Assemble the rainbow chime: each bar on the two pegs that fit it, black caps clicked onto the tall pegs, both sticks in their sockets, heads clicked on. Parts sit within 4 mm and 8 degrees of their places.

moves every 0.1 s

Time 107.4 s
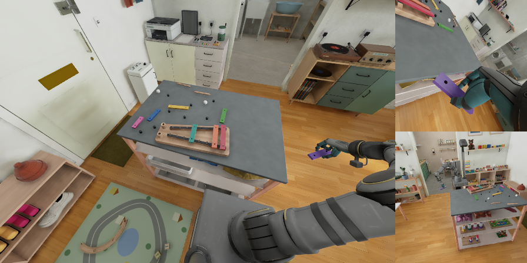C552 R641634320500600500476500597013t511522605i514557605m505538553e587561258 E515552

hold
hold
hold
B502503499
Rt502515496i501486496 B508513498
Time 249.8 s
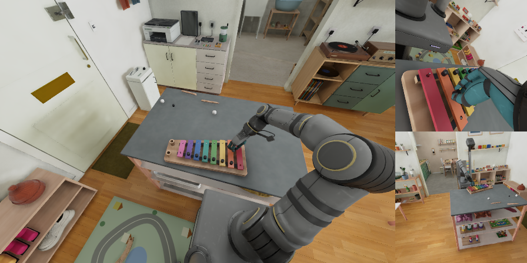C553 R545642326500600501407500463008t514529604i518549605m503549605e563556268 E515552

R515500447499485500500
R509508463499489500500
R504513478499493500500
R501511490t499509498i500496499
Rt499507498i500497499m500495498
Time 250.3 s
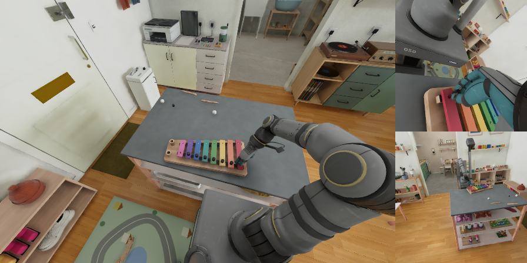C553 R549644311500600500414500449008t514529604i518550605m504549605e560552262 E515552

hold
hold
hold
hold
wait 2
Rt499509498
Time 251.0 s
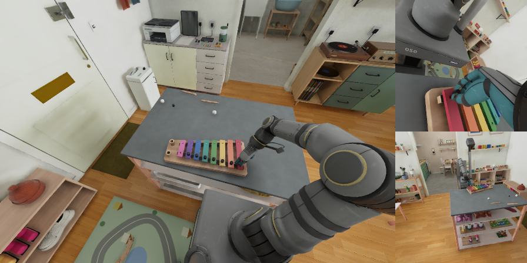C553 R550645311500600500414500448008t514529605i518550605m503549605e560552262 E515552

Rt499509497
R497500499
Ri500496498m501494497
hold
R499501499t500509497
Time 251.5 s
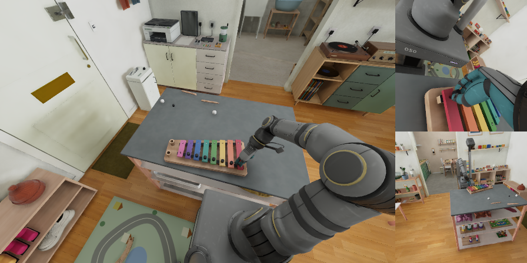C553 R549645311500600500414500449008t513528604i518549604m504549605e560552262 E515552

R499502500t500510497i499496499
R499504500
R498505500
R498507499t500511497
R498507499
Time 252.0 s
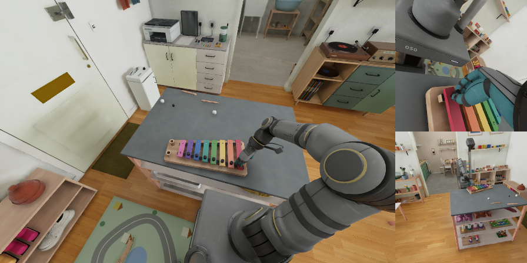C553 R550647312500600500414499448008t513529605i518549605m504549605e561553263 E515552

R499507499m500493497
R499506499
hold
R498502499
hold
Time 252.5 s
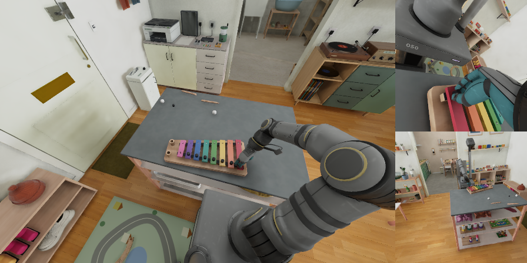C553 R550648312500600500414500448008t513529605i518550605m503549605e563554264 E515552

hold
Rt500506498i500497499m500496498
Rt500501500i500499500m500499500
Rt500499500i500501500m500501500
Rt500499500i500502500m500502500
Rt500498500i500502500m500502500
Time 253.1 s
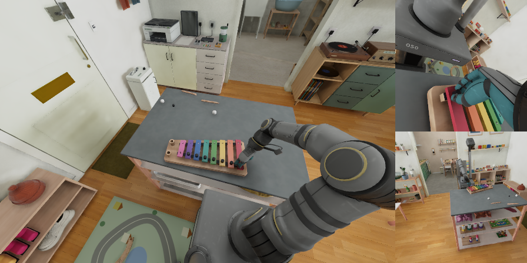C553 R550648312500600500414500449011t514527605i518551605m503551606e563554264 E515552

Rt500498500i500503500m500503500
Rt500497500i500503500m500503500
Ri500502500m500503500
Rt499499500
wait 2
R498498499
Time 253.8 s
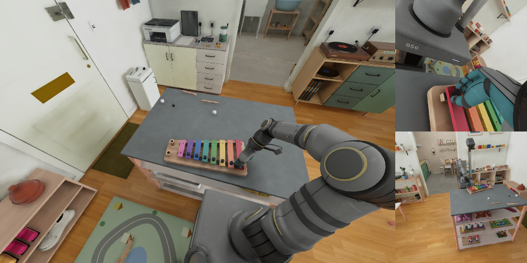C553 R550649312500600500414500449018t513524605i518554605m503555606e563554264 E515552

R498496499
R498493499
R498491498
R498491498
R498492499
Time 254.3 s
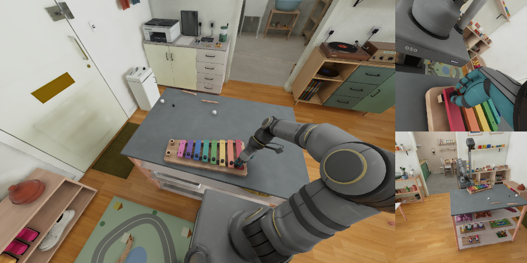C553 R550645312500600500414500449018t513524605i518554605m503555606e561553263 E515552

R498495499
hold
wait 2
Rt500506499i500496500m501495499
Rt500507499m501494499
Rt500506500i500496500
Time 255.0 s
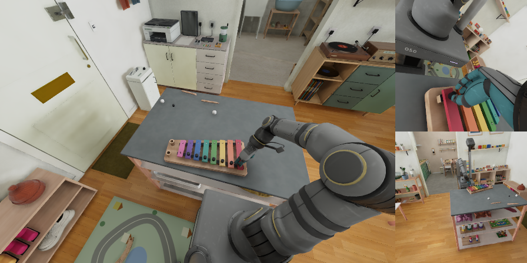C553 R550644312500600500414500449011t513528604i518552605m504551605e560552262 E515552

Rt500504500i500496500m500496500
Rt500499500i500499500m500501500
Rt500505498i500496499m500498500
Rt500500499i500499500m500500501
Rt501505499i500497499m500498500
Rt501510497i499494498m500497498
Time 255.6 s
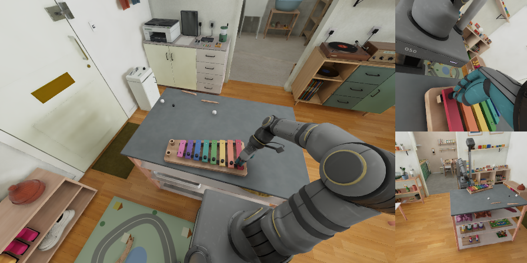C553 R550644312500600500414500449000t513534603i518546604m504548605e560552262 E515552

Rt501514495i499492496m500496497
Ri499493497
Rt501504499i500497499m500500501
R498502499t501496502i501501501m500502502
R498506499
R498510499t500495502i500502501
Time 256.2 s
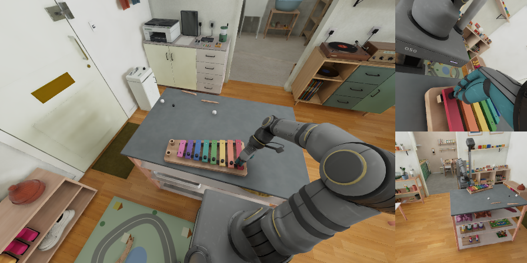C553 R550645312500600500414500449000t513536603i518547605m504547605e560552262 E515552

R498512498i500500501
R498512498t500496501
R498512498t500495501i500499500m500499500
Rm500499501
Rt500494502
Rt500498501i500497499m500500501
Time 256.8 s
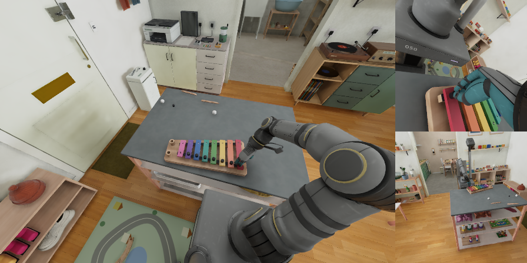C553 R549646312500600500414500449000t513534603i518546605m504546605e561553264 E515552

Rt500503499i500495498m500499500
R499509499t500502500m500501500
R499502499t500496501i500503500m500504501
R499494499t500489502i500510501m500510501
R498485498t500485502i500513501m500511501
R498476498t500486501i500510500m500508500
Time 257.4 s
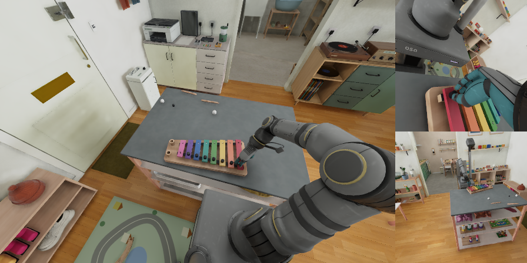C553 R550644312500600500414500449015t513526604i518554606m504555605e560552262 E515552

R498473498t500493500m500504500
R498477498
hold
hold
R498499499
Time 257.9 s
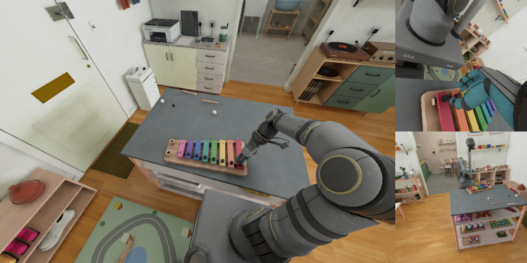C553 R550636312500600500414500449026t513520604i518558605m504559605e555550259 E515552

hold
hold
B499498500
B492490500
B482479500
R500499496501500500500 B477473500
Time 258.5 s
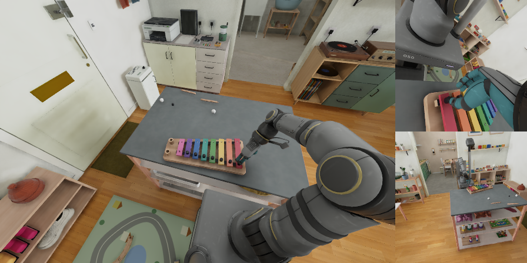C553 R550636311500600499414500448027t513520604i518559605m504559605e556550257 E515552

B480476501
B489486501
B496491500
B499486499
B499473499
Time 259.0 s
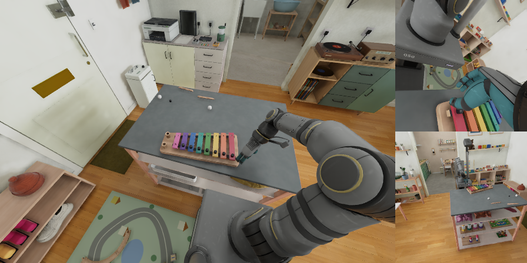C553 R552635313500600500414501448027t513520604i518559605m504559605e560550261 E515552

B498460499
B498447501
B498438502
B497433502
B497432501
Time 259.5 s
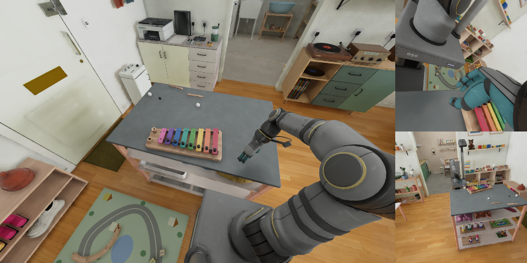C552 R555635314500600500414500448027t513520604i518559605m504559605e564550263 E515552

B497433501
B497438501
B497446501
B498456501
B498467501
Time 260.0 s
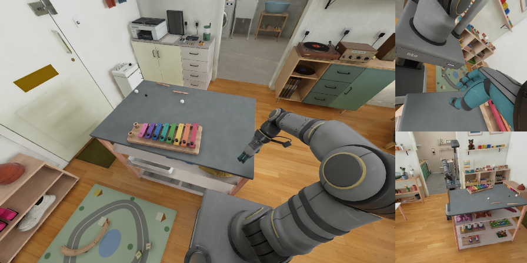C552 R554635314500600500414500448027t513520604i518559605m504559605e563550264 E515552

B499480500
B500492501
B500497505
B500495512
B500491519
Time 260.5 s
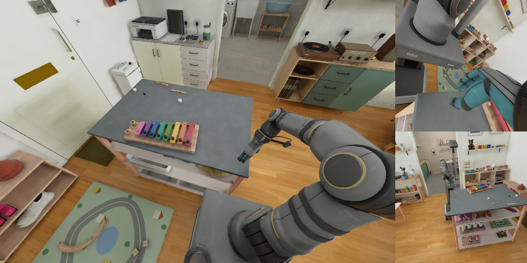C552 R555635314500600500414500448027t513520604i518559605m504559605e564550263 E515552

B500486526
B500482533
R501500500 B500479540
B501476547
B501473553
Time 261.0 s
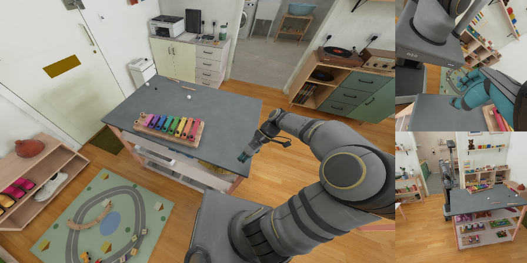C552 R555635314500600500414500448027t513520604i518559605m504559605e564550263 E515552

B501469558
B501467563
B502464569
B502462574
B502459577
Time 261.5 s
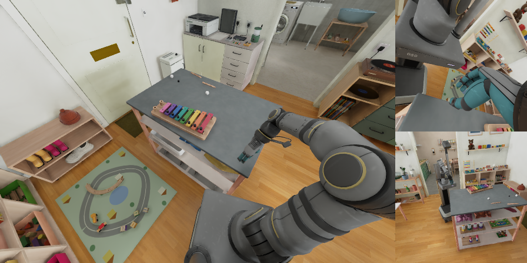C552 R555635314500600500414500448027t513520604i518559605m504559605e564550263 E515552

B502458580
B503457584
B503456586
B503454588
B503453589
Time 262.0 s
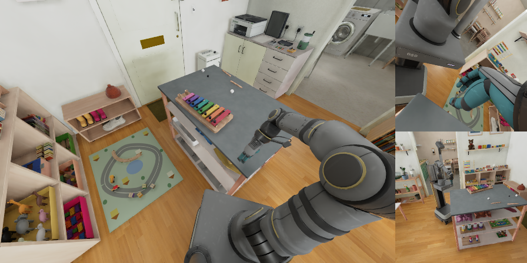C552 R555635314500600500414500448027t513520604i518559605m504559605e564550263 E515552

B503453589
B503454589
B503454588
B503455587
B503455585
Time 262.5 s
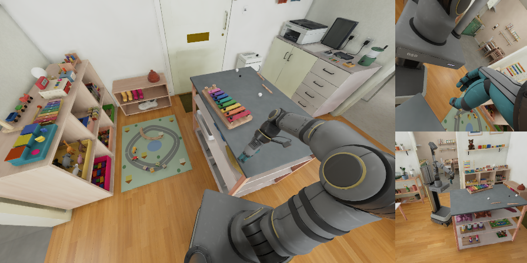C552 R554635314500600500414500448027t513520604i518559605m504559605e564550264 E515552

B503457583
B503458580
B502461577
B502462573
B502465568
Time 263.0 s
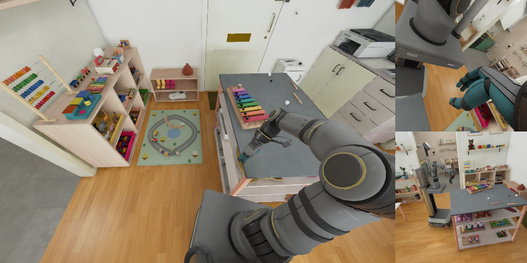C552 R554635314500600500414500448027t513520604i518559605m504559605e564550264 E515552

B501467562
B501471557
B501474551
B501477545
B500480538
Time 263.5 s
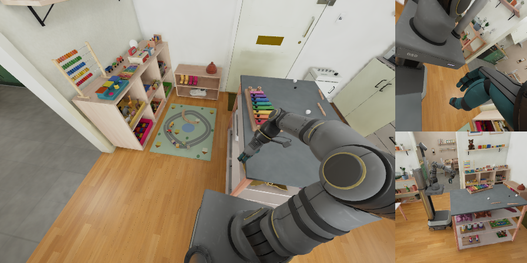C552 R554635314500600500414500448027t513520604i518559605m504559605e563550263 E515552

B500483532
B500487525
B500491517
B500495510
B500497504
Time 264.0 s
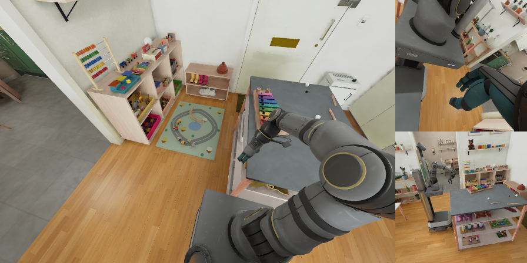C552 R554635314500600500414500448027t513520604i518559605m504559605e563550264 E515552

B500495500
B499489499
B499481500
B499473500
B498467500
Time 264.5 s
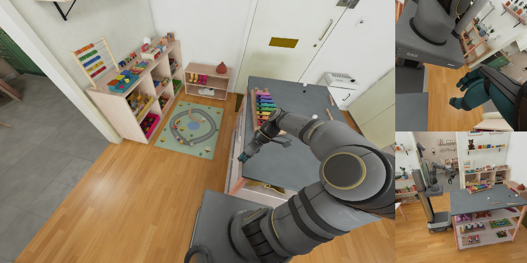C552 R555635314500600500414500448027t513520604i518559605m504559605e564550263 E515552

B498461500
B498455501
B498448501
B497443500
B496439500
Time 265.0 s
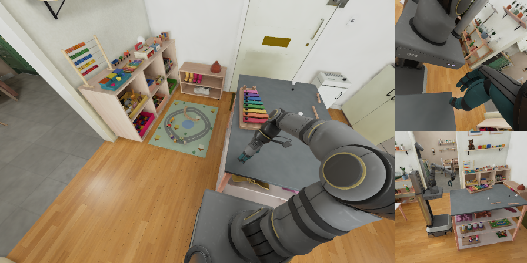C552 R555635314500600500414500448027t513520604i518559605m504559605e564550263 E515552

B496435500
B496431501
B496428501
B496426501
B496424500
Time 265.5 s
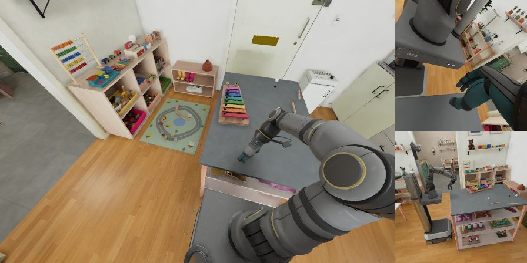C552 R554635314500600500414500448027t513520604i518559605m504559605e564550263 E515552

B496423500
B496423500
B496424501
B496425501
B496427501
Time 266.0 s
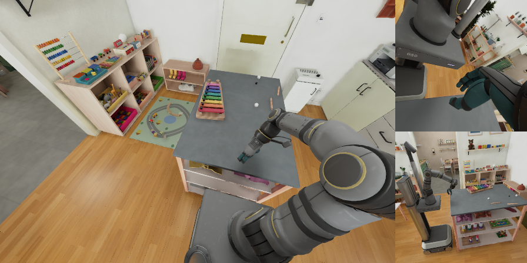C552 R554635314500600500414500448027t513520604i518559605m504559605e564550263 E515552

B496429500
B497432500
B497436500
B497441501
B497446501
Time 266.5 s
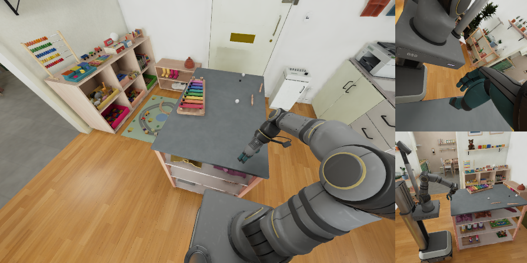C552 R554635314500600500414500448027t513520604i518559605m504559605e563550263 E515552

B497451500
B498457500
B498463500
B498469500
B498476500
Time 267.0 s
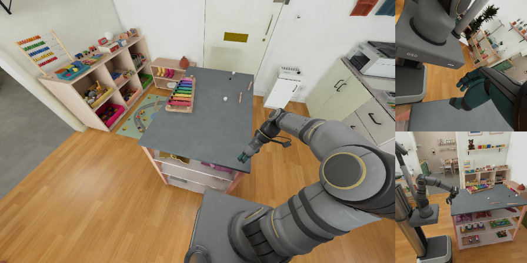C552 R554635314500600500414500448027t513520604i518559605m504559605e563550263 E515552

B499484500
B500491500
B500496502
B500497506
B500493512
